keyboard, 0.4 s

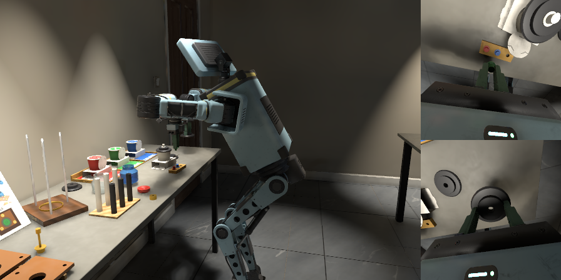R -149 399 2044, -1 100 0, 29 0 96, 55. L -183 393 1665, 0 100 0, 28 0 96, 13. Base. Camera 533, 0 21 98, 100 1 0

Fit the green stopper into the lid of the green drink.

R> x4 L> x2 B 6 4 0.0
